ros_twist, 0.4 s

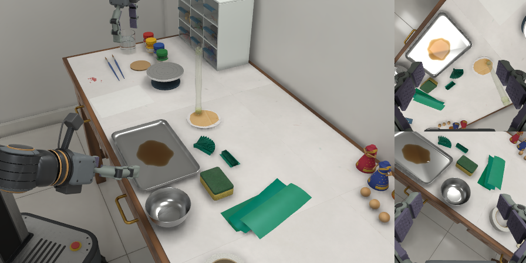R 567 -127 264, 30 77 -56, 95 -21 22, 106. L 373 322 345, -1 -2 -100, -5 100 -2, 103. Camera 919 -650 825, -25 75 -61, 95 32 0

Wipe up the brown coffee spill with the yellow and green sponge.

right_twist: {linear: {x: 0.020, y: 0.000, z: 0.023}, angular: {x: -0.01, y: -0.06, z: 0.00}}
right_gripper: {position: 0.106}
left_twist: {linear: {x: 0.130, y: -0.073, z: -0.040}, angular: {x: -0.43, y: 0.15, z: 0.95}}
left_gripper: {position: 0.099}
